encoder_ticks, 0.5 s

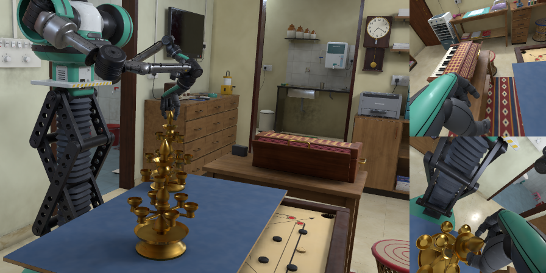R joints 59 -3 -69 60 85 -102 -107, 368 96 331, 5 1 -100, -97 22 -4, 20, tips 15 23 124, 15 71 125, 6 43 74, -10 40 66, -22 39 60. L joints -33 28 62 132 67 -83 17, 279 462 461, 16 -33 -93, -91 -42 0, 28, tips 15 -17 124, 15 -76 126, 7 -43 74, -10 -40 66, -22 -39 60. Torso joints 435. Base. Camera 1073 -1378 581, -34 92 -20, 93 36 6
2715,2010,1268,2731,3013,887,831,20,15,23,124,15,71,125,6,43,74,-10,40,66,-22,39,60,1667,2371,2752,3549,2808,1101,2243,28,15,-17,124,15,-76,126,7,-43,74,-10,-40,66,-22,-39,60,435,0,0,2048

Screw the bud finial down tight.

2719,1993,1276,2687,3028,871,828,10,15,30,124,16,64,125,6,44,74,-10,41,65,-21,40,59,1667,2370,2752,3549,2808,1101,2242,29,15,-17,124,15,-76,125,7,-44,73,-10,-40,66,-21,-39,59,435,0,0,2048
